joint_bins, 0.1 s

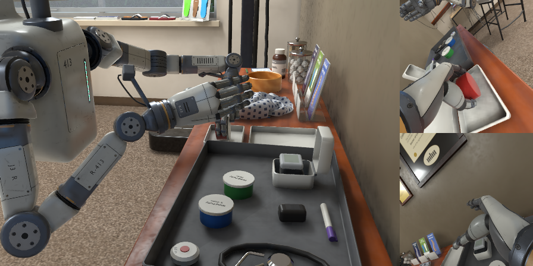R joints 7 20 -27 137 1 -32 89, 426 16 277, 42 90 -7, 84 -36 40, 96, tips 15 -12 123, 21 106 124, 4 106 125, -13 107 122, -28 104 102. L joints 40 62 -32 61 108 -99 -102, 391 372 46, 1 -10 -99, 3 99 -10, 65, tips 15 -8 125, 24 -88 125, 6 -88 125, -10 -40 59, -21 -41 53. Torso joints 503. Camera 516 -793 505, -16 91 -38, 99 17 -1

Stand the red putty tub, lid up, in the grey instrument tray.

128 128 128 128 128 128 128 255 128 128 128 128 128 128 128 128 128 128 128 128 128 128 128 130 135 125 141 136 134 133 132 128 128 128 128 128 128 128 128 128 128 128 128 128 128 127 128
